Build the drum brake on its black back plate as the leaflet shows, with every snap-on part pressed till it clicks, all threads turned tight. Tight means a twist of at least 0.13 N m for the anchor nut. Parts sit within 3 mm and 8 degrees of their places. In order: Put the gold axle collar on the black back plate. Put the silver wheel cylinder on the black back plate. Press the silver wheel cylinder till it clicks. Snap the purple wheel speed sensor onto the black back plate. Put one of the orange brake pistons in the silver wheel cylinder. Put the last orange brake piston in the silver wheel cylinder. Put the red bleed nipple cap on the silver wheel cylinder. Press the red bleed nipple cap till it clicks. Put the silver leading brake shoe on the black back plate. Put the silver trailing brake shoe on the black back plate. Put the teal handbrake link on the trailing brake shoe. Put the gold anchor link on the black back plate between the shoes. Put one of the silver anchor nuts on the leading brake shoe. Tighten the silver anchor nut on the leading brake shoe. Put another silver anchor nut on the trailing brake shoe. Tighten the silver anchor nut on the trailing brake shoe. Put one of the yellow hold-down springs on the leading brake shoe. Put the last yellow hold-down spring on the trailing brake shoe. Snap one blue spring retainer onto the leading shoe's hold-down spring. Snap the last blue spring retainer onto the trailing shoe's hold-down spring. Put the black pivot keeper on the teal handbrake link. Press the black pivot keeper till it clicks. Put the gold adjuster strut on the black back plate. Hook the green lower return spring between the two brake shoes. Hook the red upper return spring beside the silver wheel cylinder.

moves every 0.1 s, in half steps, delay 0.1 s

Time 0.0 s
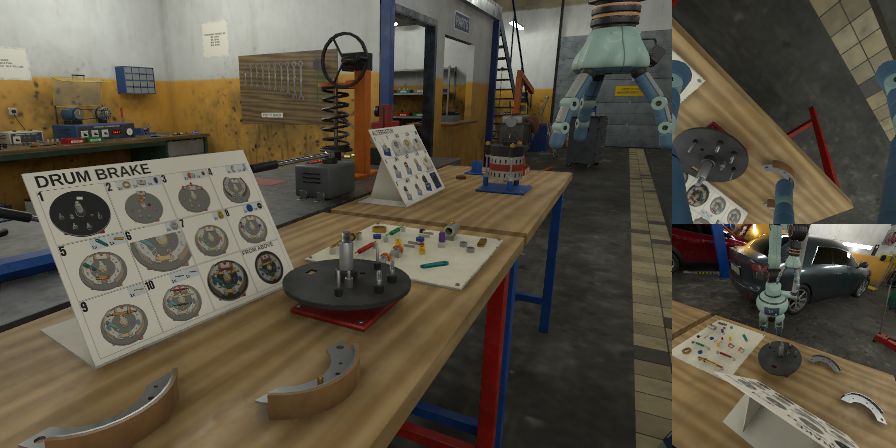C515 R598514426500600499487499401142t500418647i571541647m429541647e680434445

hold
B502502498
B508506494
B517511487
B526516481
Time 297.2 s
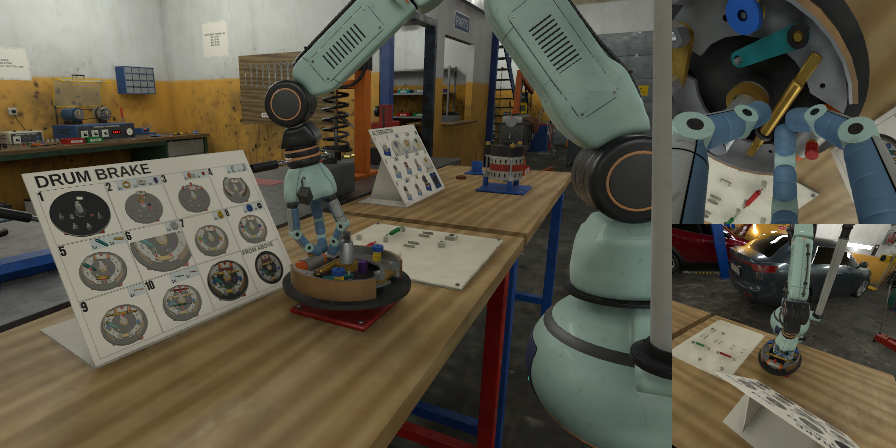C515 R494559448518598502415515550011t500480646i509506644m492505645e553450433

R519448549499500502500i508504502m490505501
R530464574i505503502
R537484590499500502500
R536498598500500503500
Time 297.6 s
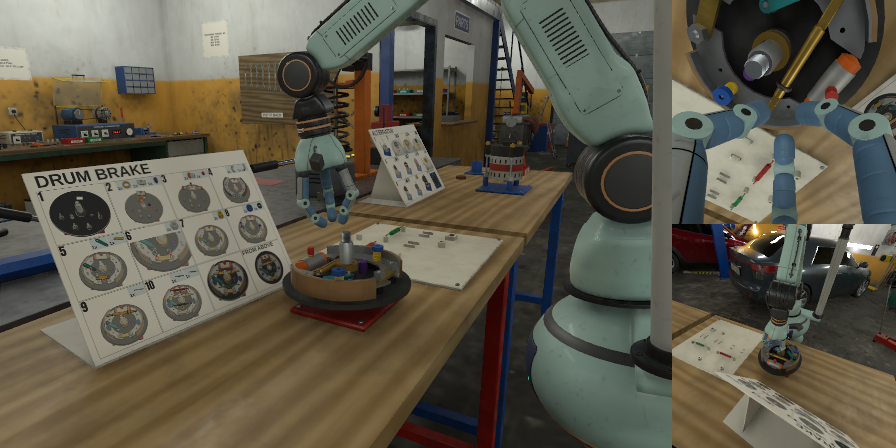C515 R500551463516599501415514550024t500479646i517510647m483510646e560447437

R538504599500500503500m499500500
R539508597500500503500
R537512596500500503500
R539514597499498502500
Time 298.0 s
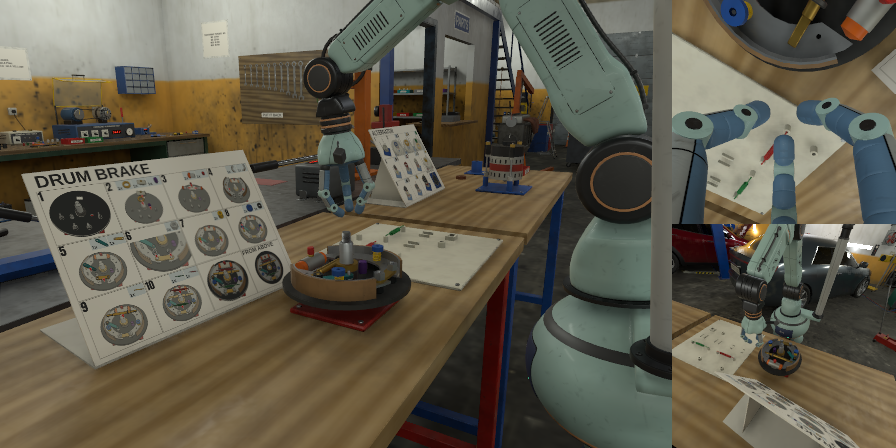C515 R508553485514599500414512550025t500479646i518510647m482510646e562448445

R539516597499498502500
R539516597500500503500
R537514596500500503500
R539514597500500503500
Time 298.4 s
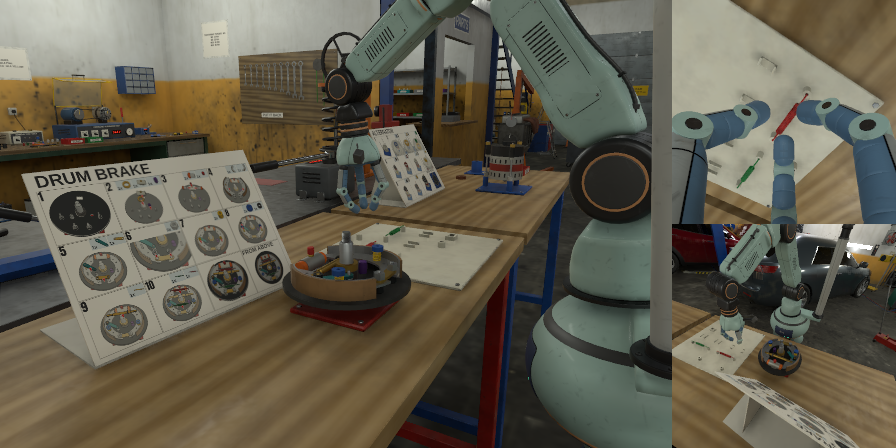C515 R516556507512599498414511549025t500479646i518510647m482510646e562452455

R539516594500500503500
R539518597500500503500
R539518597500500503500
R539520594500500503500
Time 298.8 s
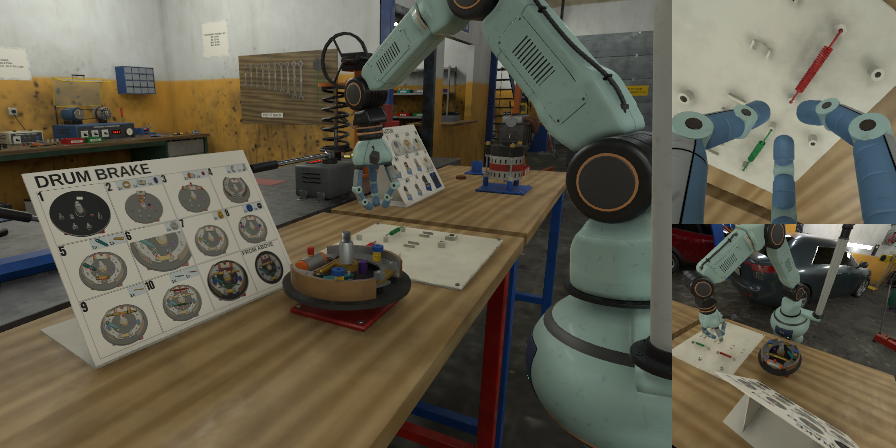C515 R524560528509600497414510549025t500479646i518510647m482510646e563459467

R537524593500500503500
R535532592500500503500
R534540588500500503500
R531552578
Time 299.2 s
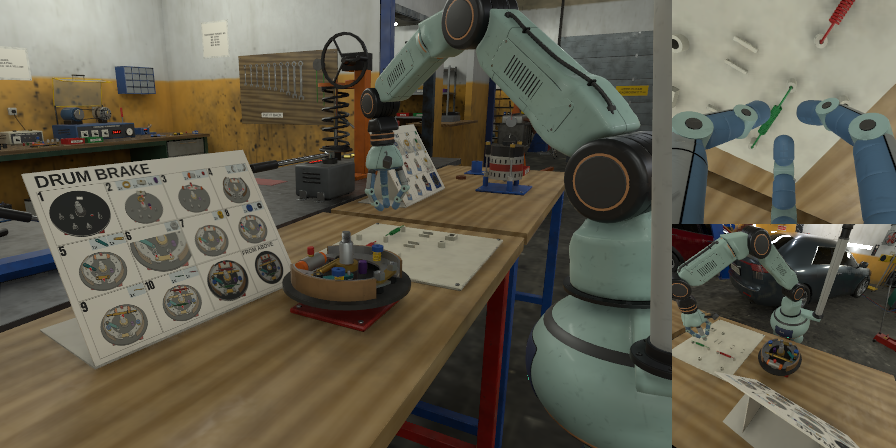C515 R532566549507600496413508549025t500479646i518510647m482510646e565470481

R525560560502500501500
R515556536
R505542512502500501500
R500524500
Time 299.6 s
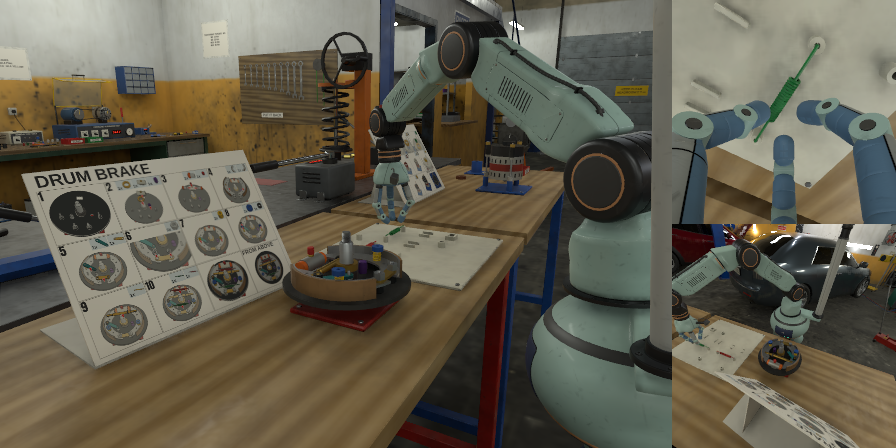C515 R536578558506600496413508549025t500479646i518510647m482510646e565479489

R498508499
hold
hold
R501510498
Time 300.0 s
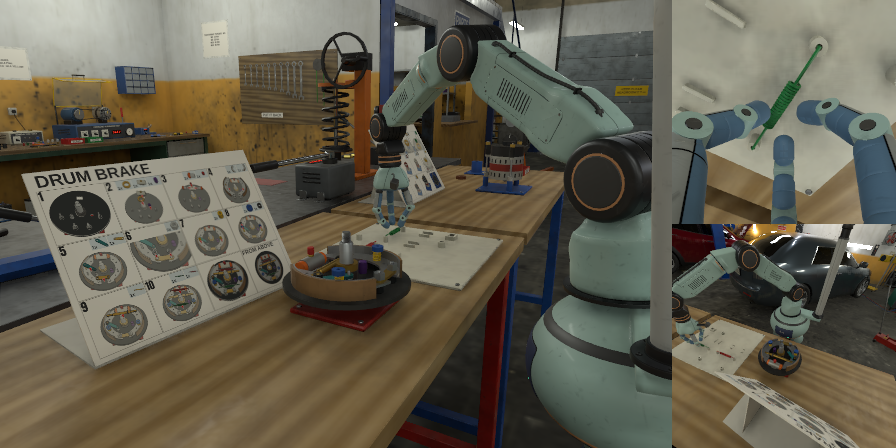C515 R536579558506600497413507549025t500479646i518510647m482510646e565480489

R501520498
R501522498
R500518500
hold
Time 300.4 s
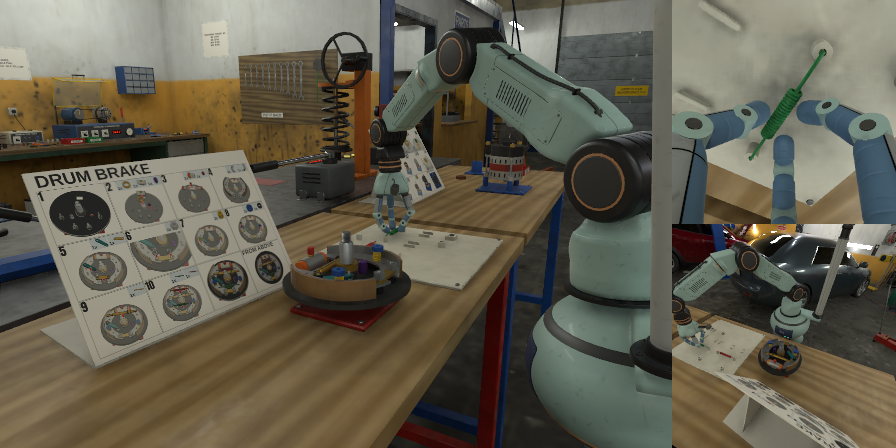C515 R536583557506600496413507549025t500479646i518510647m482510646e565481490

hold
Rt500504501i495498500m504498501
hold
Rt500505500i495497500m504498500
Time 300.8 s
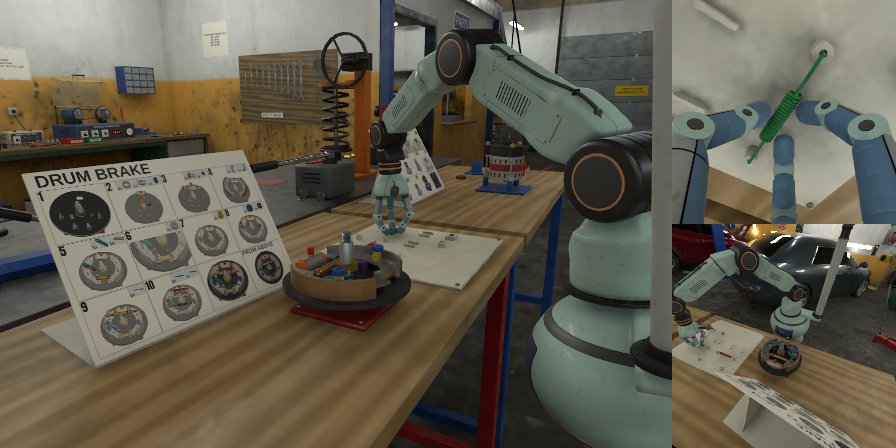C515 R536584558506600497413507549020t500482647i515509647m484509647e564481490

Rt500506500i495497500m505497500
Rt500501500i495497500m505497500
Ri495496499m505497499
Rt500500499i494495499m506496499
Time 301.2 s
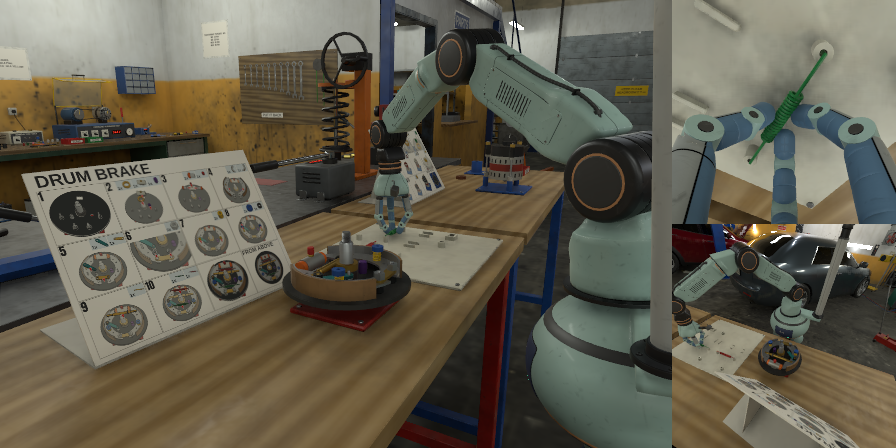C515 R536583558506600497413507549014t500482648i511507648m488507648e564481490

Ri494495499m506496499
hold
Ri499498499m505496499
Rt500506497i495496496m504497497
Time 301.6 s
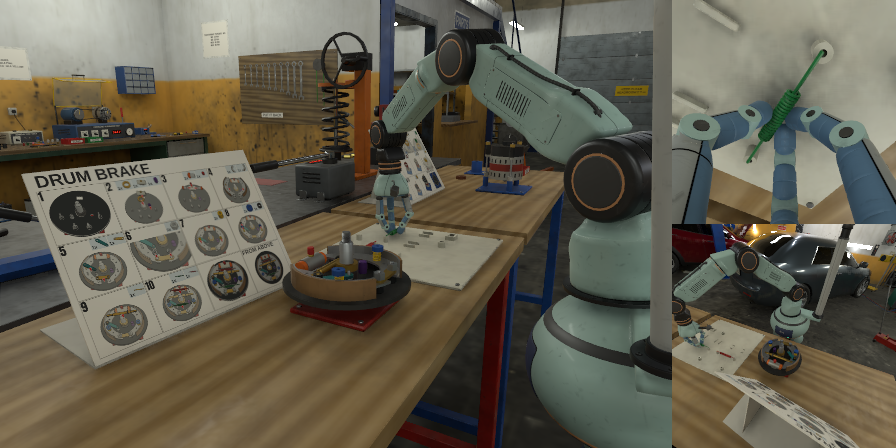C515 R536583558506600497413507549009t500481648i507505648m492505648e564481490

Rt500510496i491494494m508495495
Rt500512495i487492492m510493493
R500492500m510493493
R500482500i489492493
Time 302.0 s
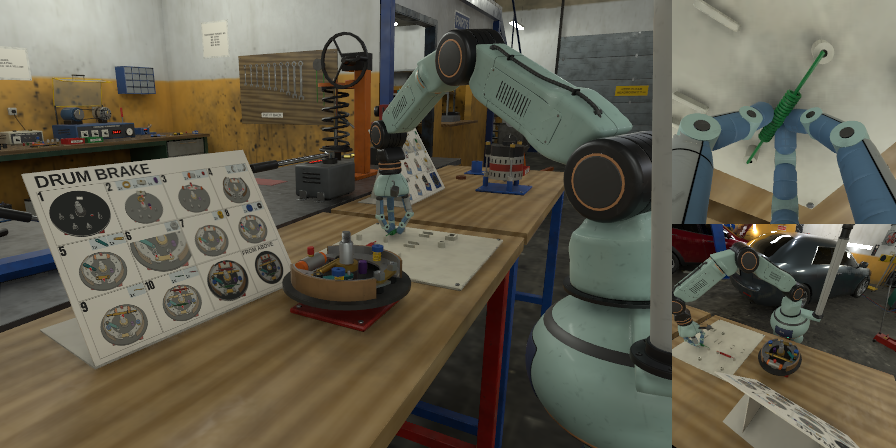C515 R536583558506600497413507549006t500482647i506505647m494505647e564481490

R502474501
R502470501
R500480500
hold
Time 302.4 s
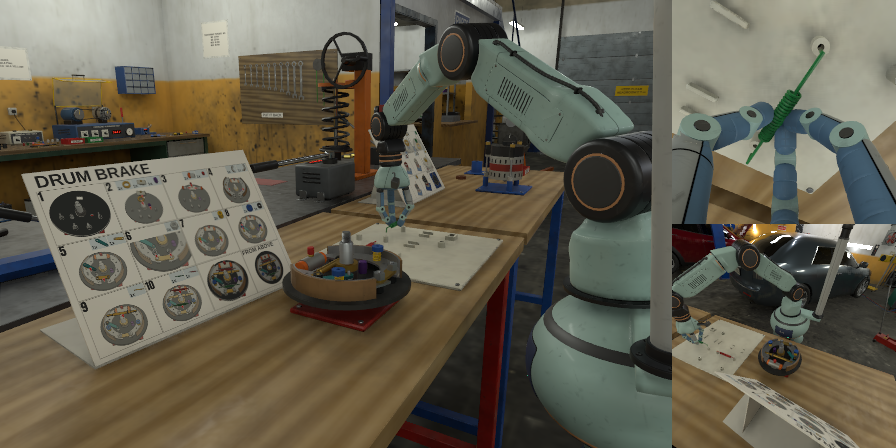C515 R536578558506600497413507549006t500482647i506505646m494505646e565479489

hold
hold
R498480493
R496460483
R492448460
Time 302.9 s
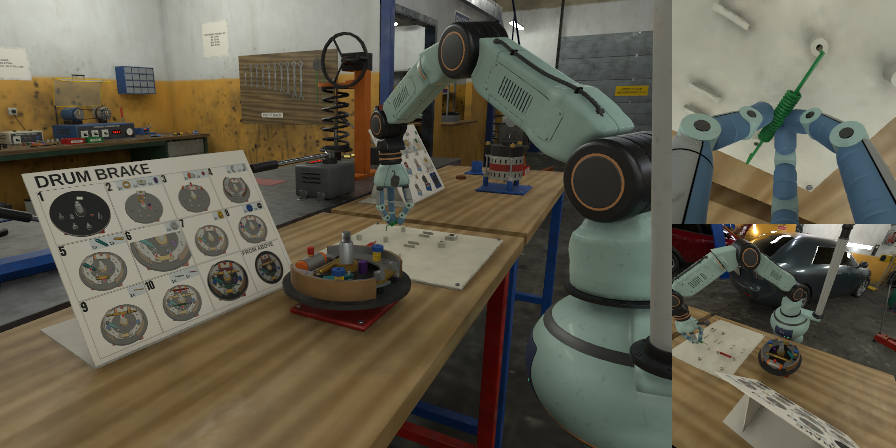C515 R536575557506600497413507549006t500482647i506505646m494505646e566476487

R487446434498500499500
R482452418
R479460407498500499500
R480466402
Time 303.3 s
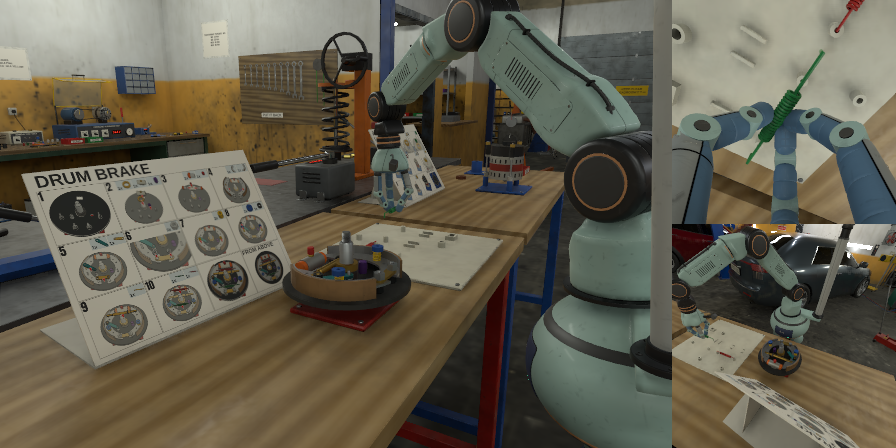C515 R533564542507600497413507549006t500482647i506505646m494505646e566462474

R480472402497500497500
R479478400
R478480398
R477482400
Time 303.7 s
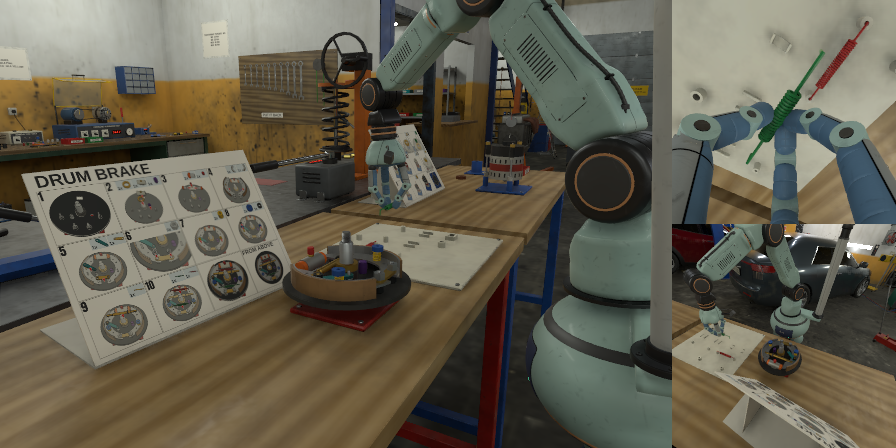C515 R528558519508600496413509549006t500482647i506505646m494505646e567451459

R478482401497500497500
R479482400
R478482401
R478482401
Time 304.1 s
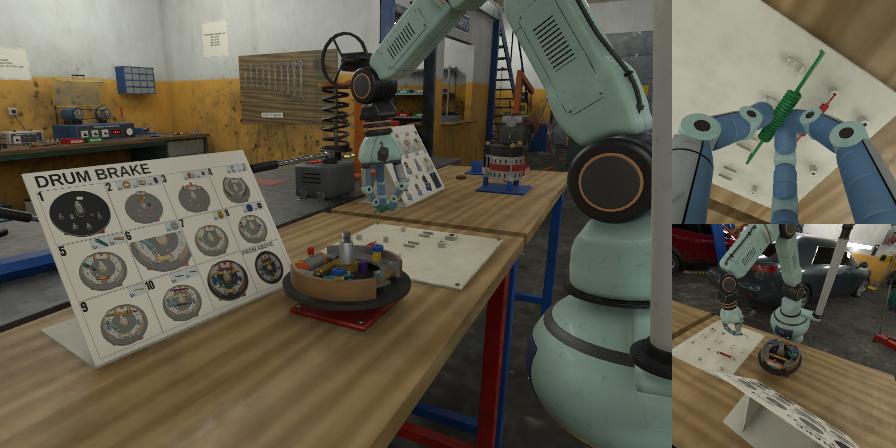C515 R524554497509599496414510549006t500482647i506505646m494505646e570445447

R477484400
R478486401496500499500
R478486401
R477488400497500497500
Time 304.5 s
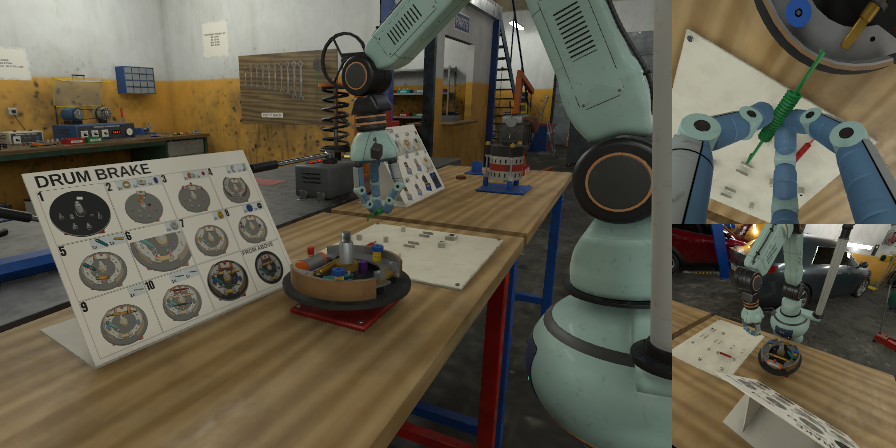C515 R519551475510599495414511549006t500482647i506505646m494505646e574441437

R478494398
R476502397
R478512404
R484530429497500500500
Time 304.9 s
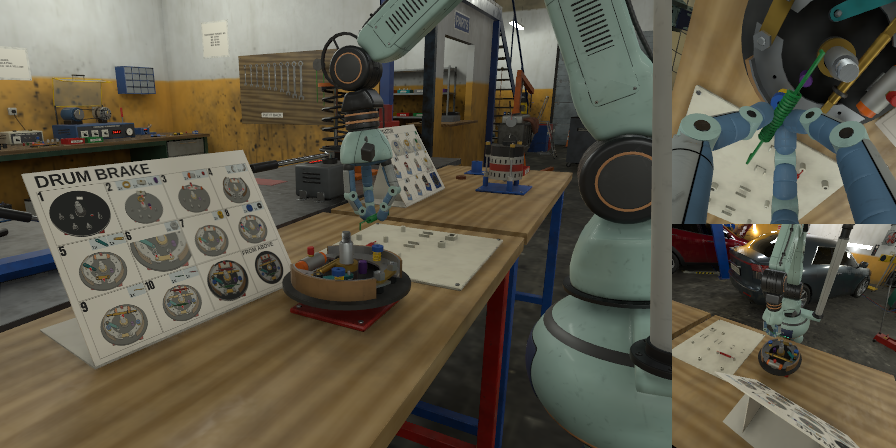C515 R515550452511599494414512549006t500482647i506505646m494505646e575439431

R489548457
R494554482
R499554494
R500546500
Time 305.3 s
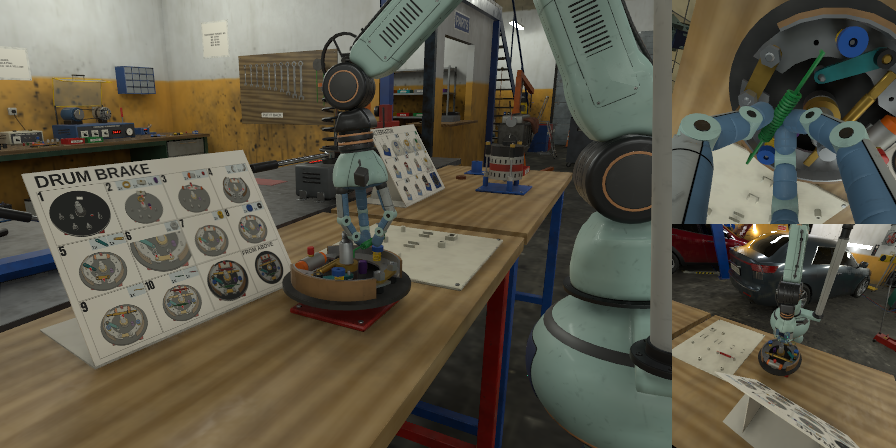C515 R513559444511599494414513549006t500482647i506505646m494505646e570441431

R500538500
R500524500
hold
hold
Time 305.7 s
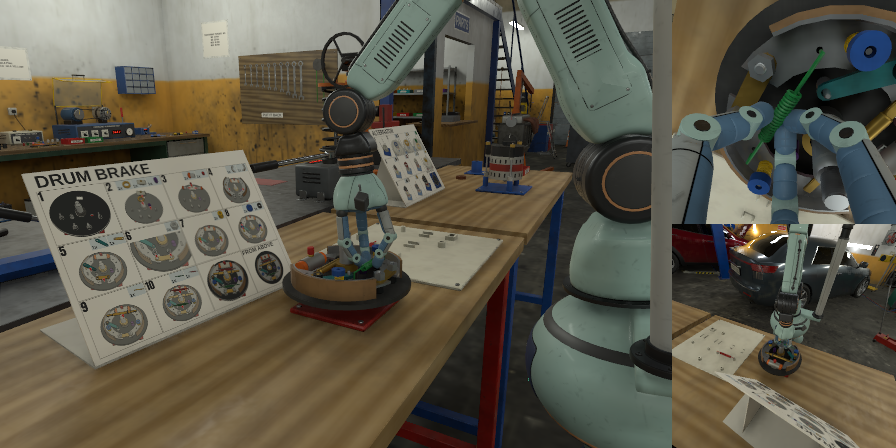C515 R513567444511599493414513549006t500482647i506505646m494505646e565444433

hold
R500502500503498503500
R500504500503498505500
R500508500
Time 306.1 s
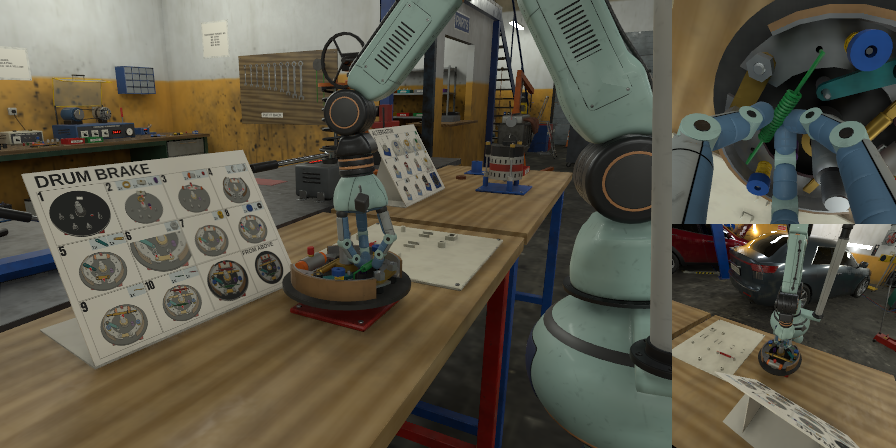C515 R513568444510599495413511548006t500482647i506505646m494505646e565443432

R502510501
R500512500
R500512500
R500512500
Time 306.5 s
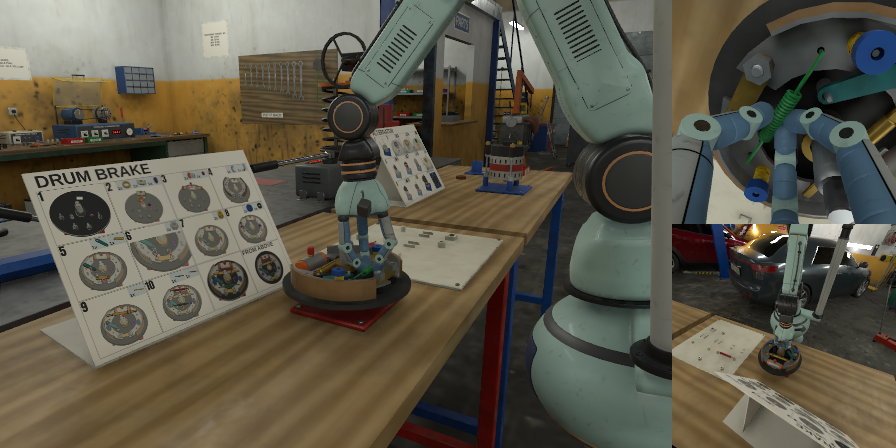C515 R513570444509599495413510548006t500482647i506505646m494505646e564444433

R500512500
hold
hold
Rt500508496i492494495m507495495
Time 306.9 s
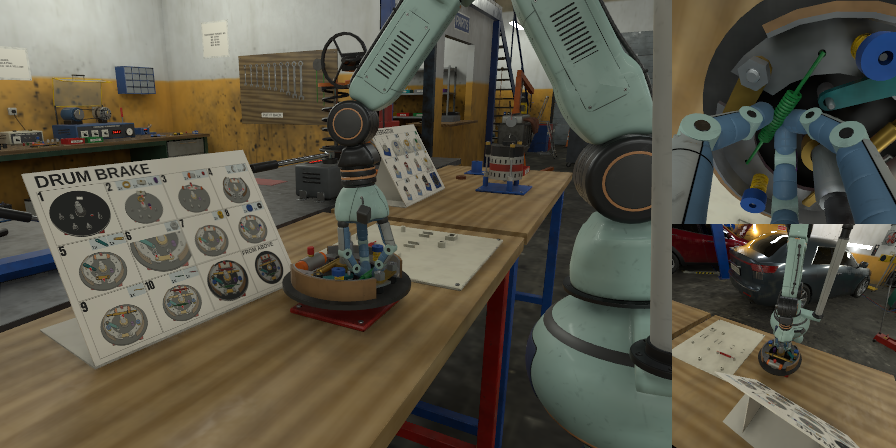C515 R513572444509599495413510548006t500482647i506505646m494505646e563445433

Rt500503499i497498499m503498499
Rt500499500i501500500m499500500
Rt500497500i503501500m497501500
Rt500495500i504502500m496502500
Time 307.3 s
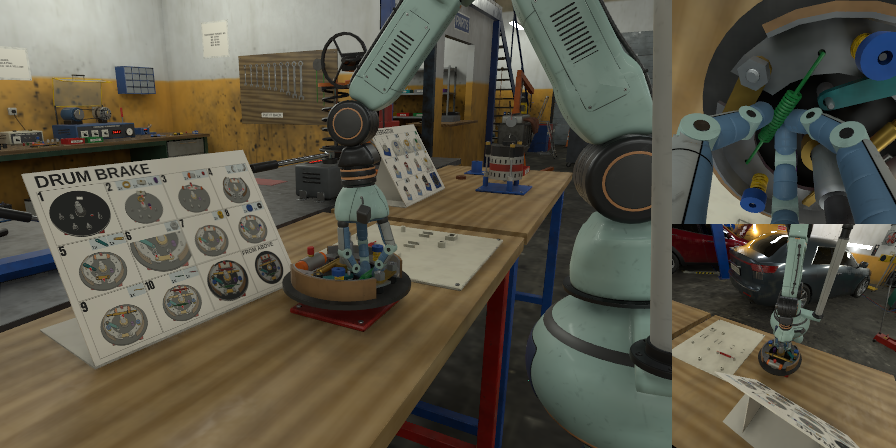C515 R513572444509599495413510548008t500482647i506506647m493506647e563445433

Rt500495500
R503500500t500495501i503501500
Rt500494501
Rt500493502
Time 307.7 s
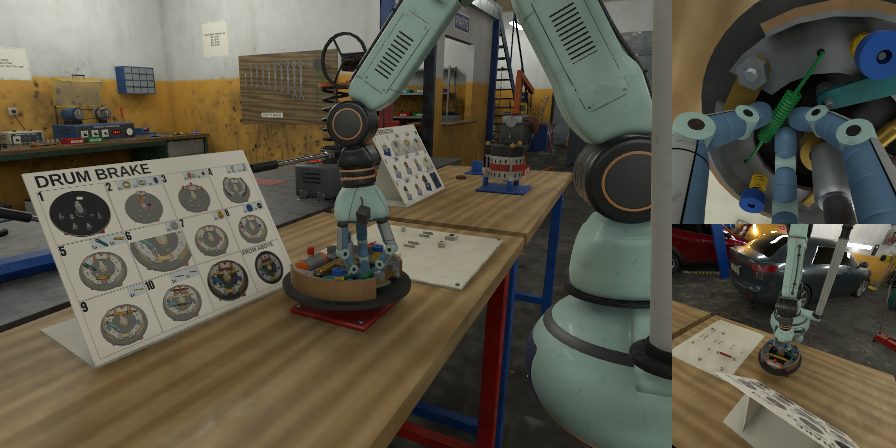C515 R513572444508599495413510548014t500481646i510508647m489508647e563445433

hold
R504500498t500492502
Rt500491503
R505498497
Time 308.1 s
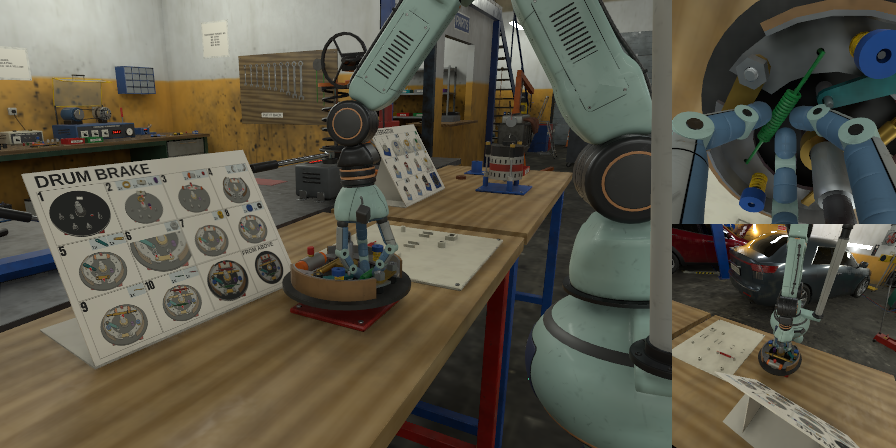C515 R513572444508600495413510548015t500480646i511508647m489508647e563444433

R507498498t500490503
R507498498t500489503
R507484498
R505466497t500488503
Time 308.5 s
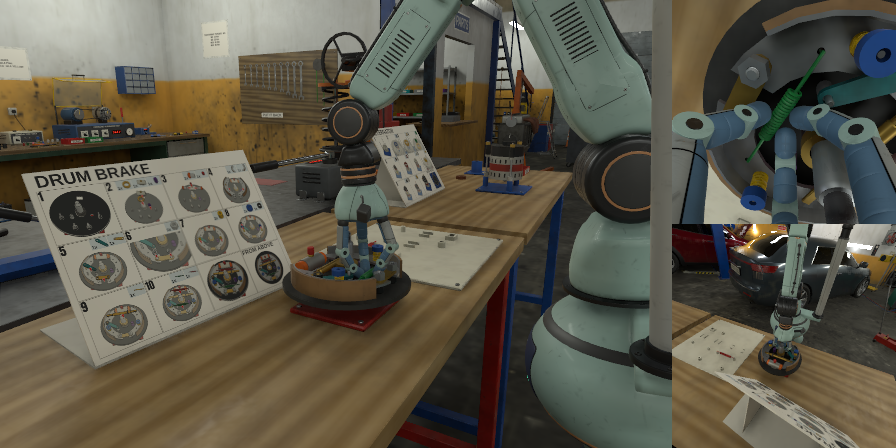C515 R513571444508600495413510548015t500479646i511508647m489508647e564444433

R503446497
R497430500t500501500i504502500m496502500
R496426502t500511499i505502500
R499430502t500512498i504501500m496501500
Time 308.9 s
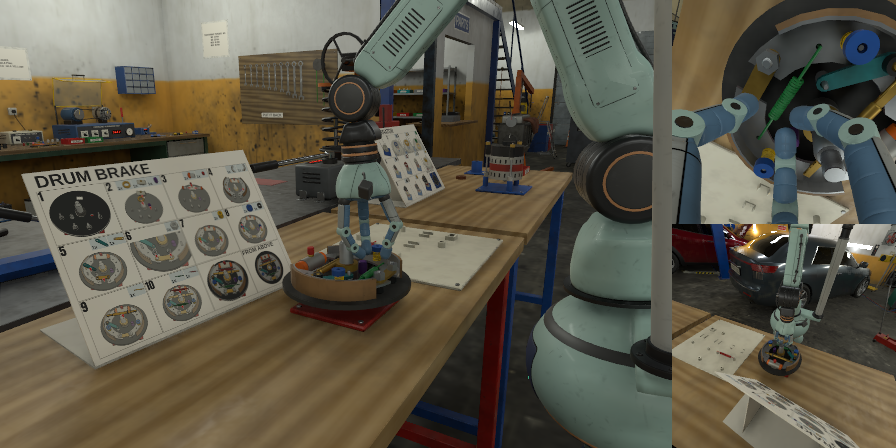C515 R513558444508600495413510548023t500471649i512509647m488509647e573440430

R500444500t500509498
R497462500t500504499
R497482500i501500500
hold
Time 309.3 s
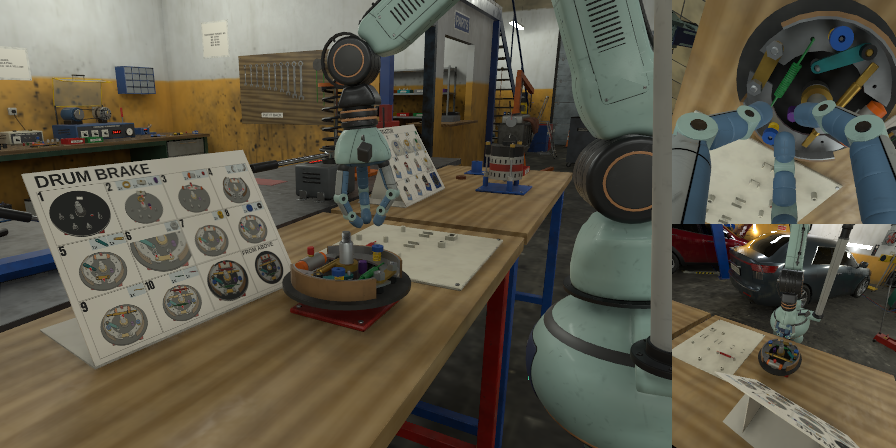C515 R513547444508600495413510548020t500482647i515509647m485509647e578438429

R500500500
hold
hold
B500498500
B499495500
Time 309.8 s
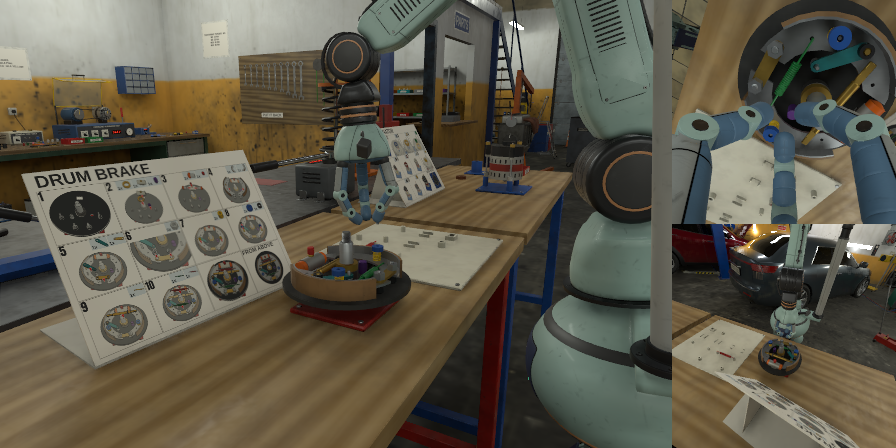C515 R513547444508599495413510548020t500482647i516509647m485509647e578438429

B498491500
B498487500
B498483500
B497480500
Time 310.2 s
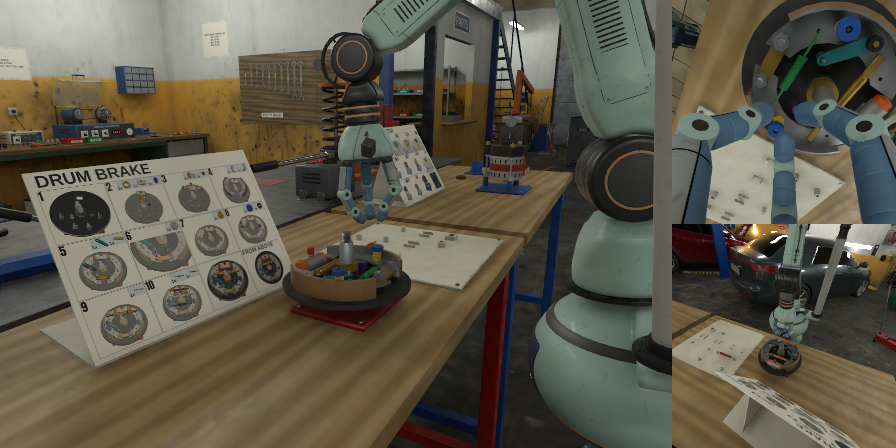C515 R515547447509599495413510548020t500482647i516509647m485509647e580438431

B497477500
B496475499
B496472499
B496470500
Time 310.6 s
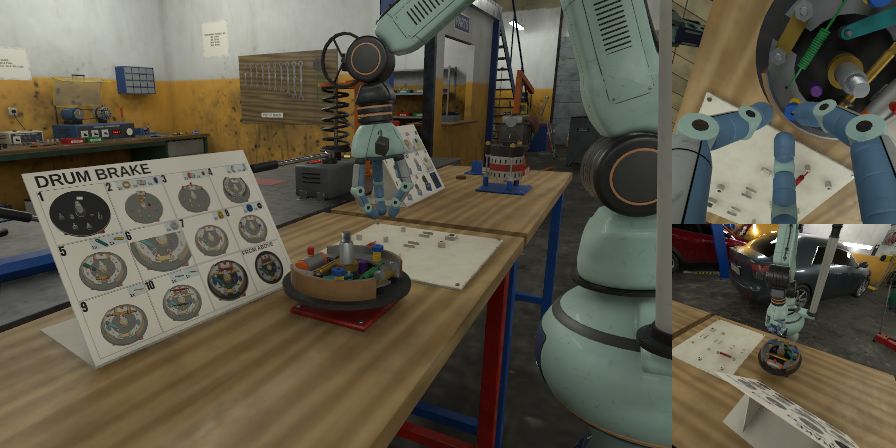C515 R522547456509599495413510548020t500482647i516509647m485509647e588438442

B495468500
B495465500
B495464500
B494463500
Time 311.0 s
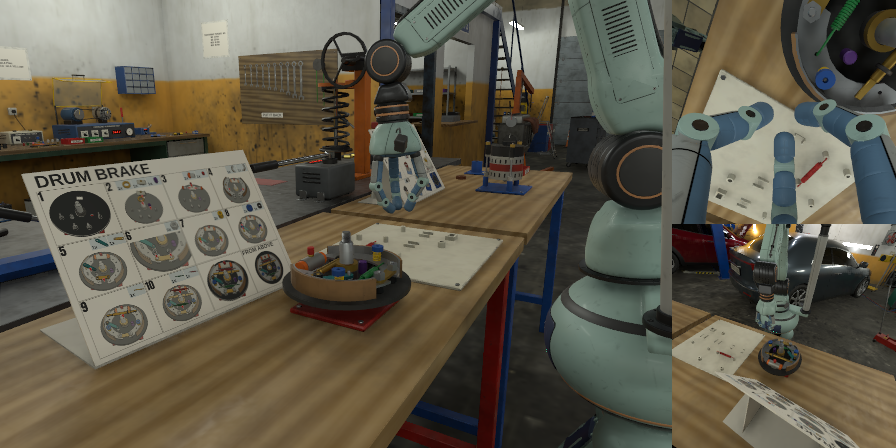C515 R532547468509599495413510548020t500482647i516509647m485509647e598438454

B494463499
B494462499
B495461500
B495462500
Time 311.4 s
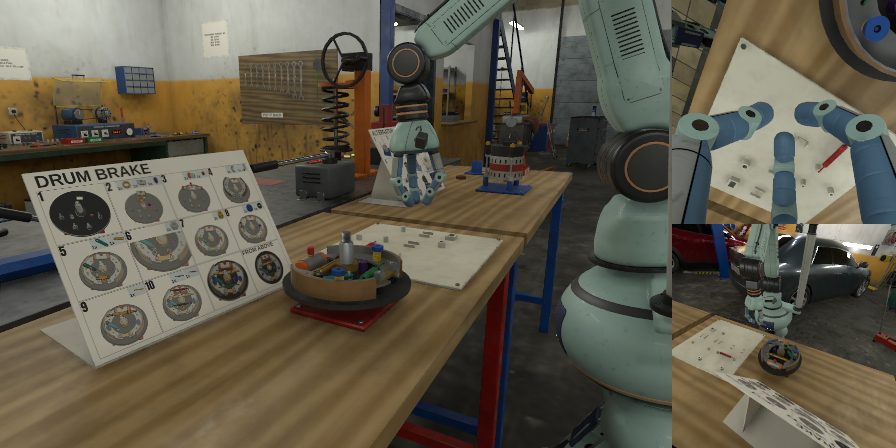C515 R542547481509599495413510549020t500482647i516509647m485509647e609438467

B495463499
B494464499
B494465500
B495468500
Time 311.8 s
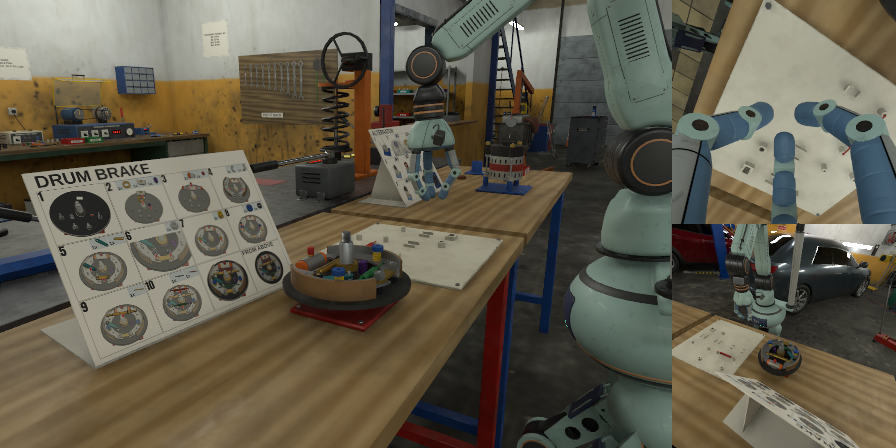C515 R553547494509599495413510549020t500482647i516509647m485509647e619438480

B496470500
B496472500
B496475500
B497478499
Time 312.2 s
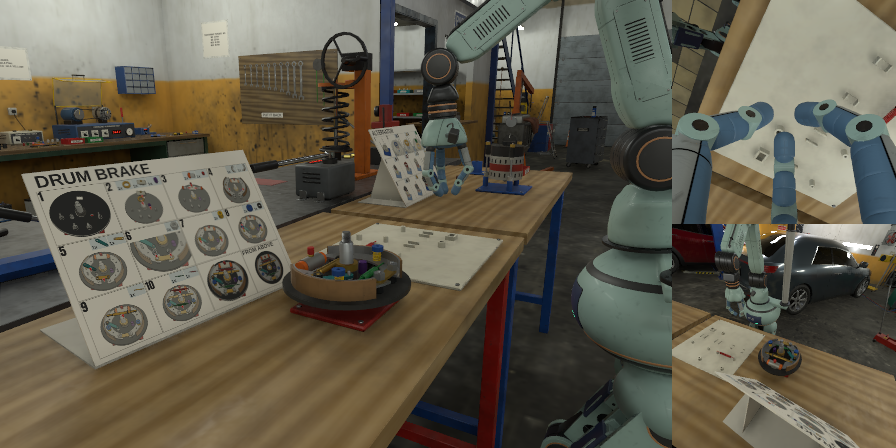C515 R561547505508599495413510549020t500482647i516509647m485509647e627438490

B498481499
B498484500
B498487500
B498491500
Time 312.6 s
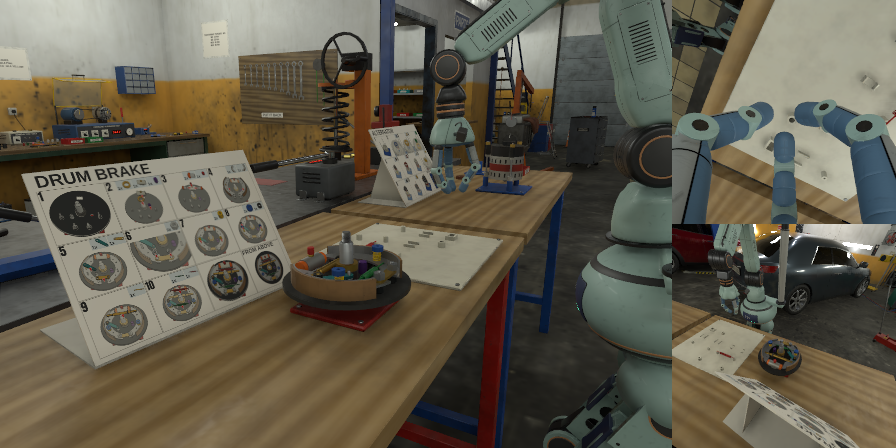C515 R566547511508599494413510549020t500482647i516509647m485509647e631438496

B499495500
hold
hold
hold
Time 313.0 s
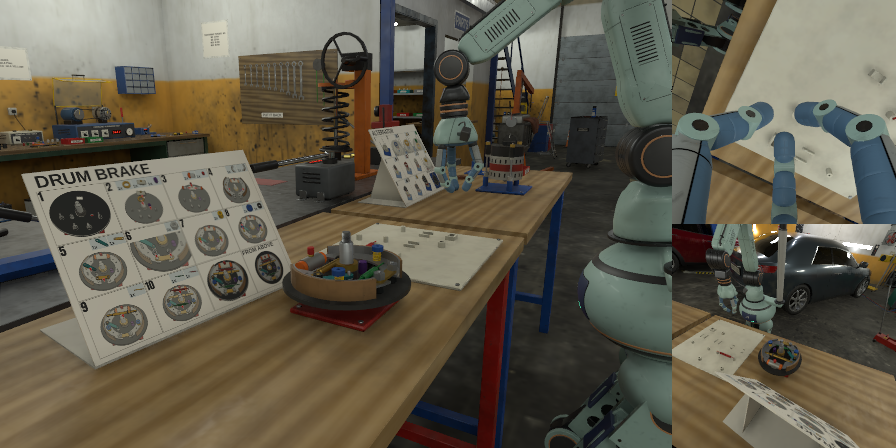C515 R567547512508599495413510549020t500482647i516509647m485509647e632438497

hold
R496488502499492502500
R489478501499482502500t500497500i503501500m497501500
R484484500499472502500
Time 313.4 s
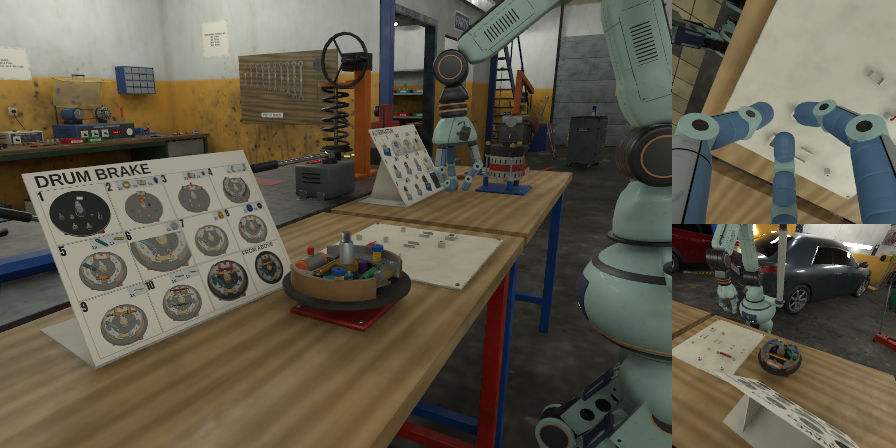C515 R566545513508600494411510545020t500482647i516509647m485509647e633438496

R480496499499464502500i502501500
R473504501497456503500
R469510503496446505500
R462516502496434505500
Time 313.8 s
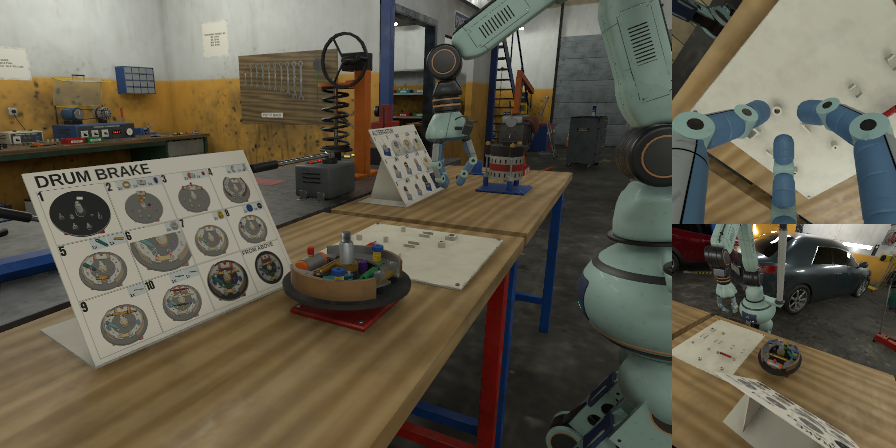C515 R562544513508600495403509522025t500479647i518510647m482510647e630439497

R458520501496426505500
R456524503496420505500
R453526503495418506500
R455526502495418506500
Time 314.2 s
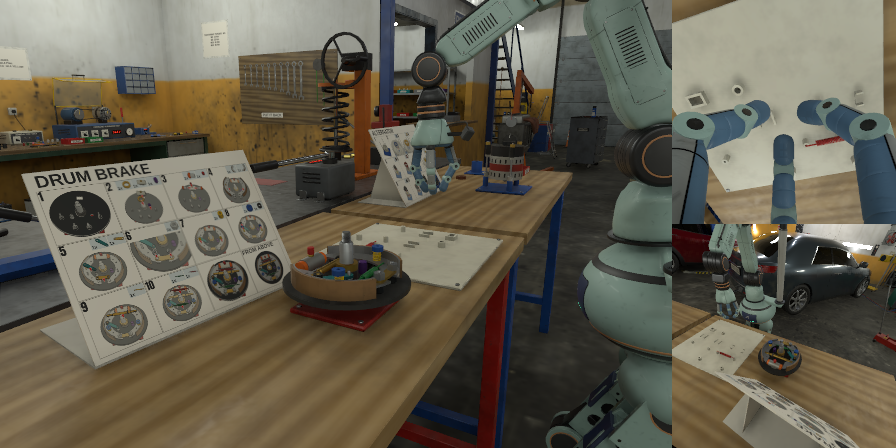C515 R552549513507600496409504459026t500479647i518510647m482510647e619443499

R456526503498420506500
R456528503498420506500
R455528502498420506500
R455528502499420504500
